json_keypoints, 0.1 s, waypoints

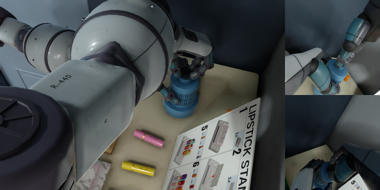R 746 -4 166, -1 2 -100, 100 1 -1, 20, tips 21 37 153, 34 78 155, 9 77 154. L 745 1 90, 69 -50 -52, -60 -80 -1, 73, tips 22 -10 153, 34 -103 155, 9 -104 154. Base. Camera 565 -497 785, 8 57 -82, 99 -13 0
{"right": {"points": [747.4, -5.7, 286.3, 726.1, -3.8, 166.6, 766.2, -3.4, 166.1], "thumb": [21.5, 37.0, 153.0], "index": [33.8, 78.5, 154.5], "middle": [9.0, 76.5, 154.3]}, "left": {"points": [663.0, 61.5, 153.0, 717.5, -36.5, 89.6, 773.2, 38.3, 90.5], "thumb": [21.7, -10.0, 153.2], "index": [33.9, -103.2, 154.6], "middle": [9.1, -104.0, 154.2]}, "base": [0.0, 0.0, 0.000]}

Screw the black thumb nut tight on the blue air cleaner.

{"right": {"points": [746.3, -1.1, 285.2, 737.9, 9.2, 165.3, 753.5, -10.9, 165.1], "thumb": [25.4, 52.2, 148.9], "index": [32.3, 71.3, 152.5], "middle": [8.9, 69.9, 151.6]}, "left": {"points": [663.4, 61.1, 152.0, 722.5, -30.7, 88.8, 768.9, 31.8, 89.5], "thumb": [22.5, -24.6, 152.8], "index": [33.2, -95.9, 153.7], "middle": [8.7, -95.3, 153.3]}, "base": [0.1, 0.3, 0.000]}
